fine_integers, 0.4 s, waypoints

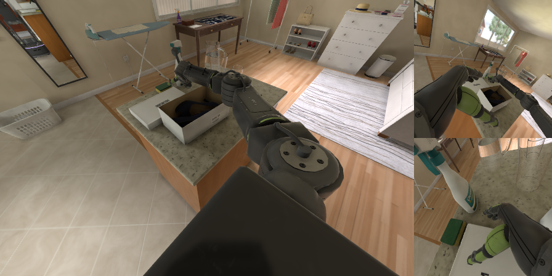R 738 -502 100, 74 22 -63, 4 -96 -28, 96, tips 15 -12 123, 21 106 124, 4 106 125, -13 106 122, -28 104 102. L 378 48 429, -17 -90 -41, -95 26 -17, 96, tips 15 12 123, 21 -106 124, 4 -106 125, -13 -107 122, -28 -104 102. Camera 77 -57 525, 44 -47 -77, -73 -68 0
73756,-50218,10029,-26108,1105,-11744,9600,1527,-1216,12284,2131,10561,12421,375,10623,12543,-1269,10636,12189,-2808,10421,10192,37791,4791,42915,12033,-17724,9779,9600,1501,1195,12310,2111,-10563,12425,397,-10617,12531,-1256,-10692,12153,-2815,-10436,10223

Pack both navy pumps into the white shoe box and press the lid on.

74277,-49066,6900,-26269,965,-11562,9600,1470,-1186,12288,2125,10570,12460,448,10660,12549,-1267,10649,12186,-2788,10338,10264,37791,4791,42914,12024,-17725,9794,9600,1500,1195,12310,2112,-10562,12425,397,-10616,12531,-1257,-10692,12153,-2816,-10435,10223
